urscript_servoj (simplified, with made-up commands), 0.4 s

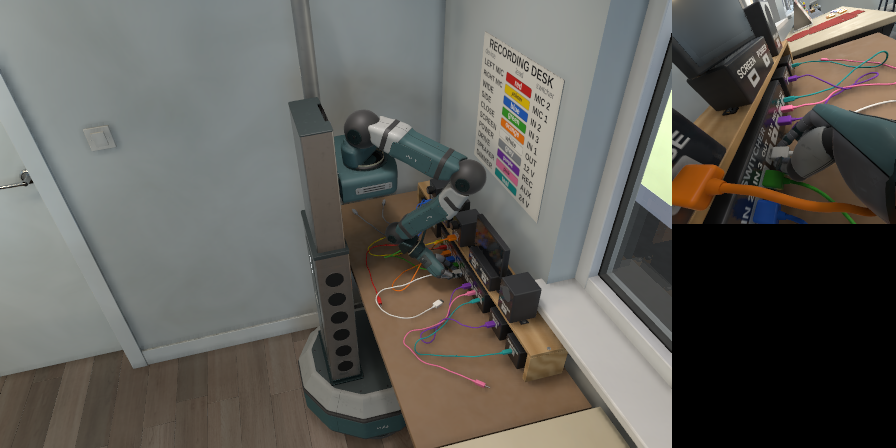R joints 43 99 127 -102 80, 305 -182 46, 85 1 -52, -12 -97 -22, 3, tips 9 36 122, 15 64 126, 6 45 62. Torso joints 773. Base. Camera -245 -1339 1219, 11 79 -60, 97 -21 -9
servoj([0.7523, 1.7228, 2.2106, -1.7824, 1.4031])
rq_move(247)
set_thumb([0.009, 0.036, 0.122])
set_index([0.015, 0.064, 0.126])
set_middle([0.006, 0.045, 0.062])
set_torso([0.773])
set_base([0.000, 0.000, 0.0000])

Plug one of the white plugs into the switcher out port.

servoj([0.7495, 1.7214, 2.2002, -1.7787, 1.3746])
rq_move(255)
set_thumb([0.019, 0.061, 0.111])
set_index([0.022, 0.032, 0.112])
set_base([0.000, 0.000, 0.0011])
